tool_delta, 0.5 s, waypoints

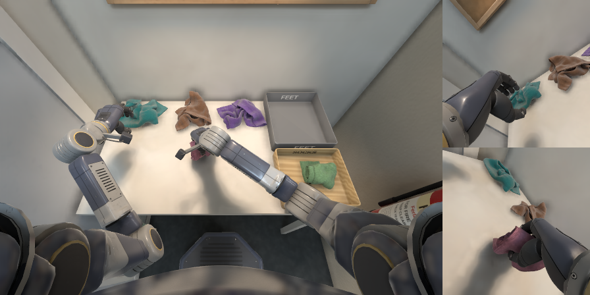R -85 622 380, -2 100 3, -47 -3 88, 23, tips 15 27 124, 21 66 125, 4 65 125, -13 61 122, -28 62 109. L -336 508 421, 0 91 42, 0 42 -91, 45, tips 15 -17 124, 21 -76 126, 4 -77 125, -13 -77 122, -28 -79 109. Base. Head 0 58. Camera 1508, 0 85 53, 100 0 0

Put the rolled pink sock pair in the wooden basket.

R456451453498499511498t499502500i500499500m500500499r500500500l500501500 L500500500500500500499t500500500i500501500m500500500r500501500l500500500 B500500500
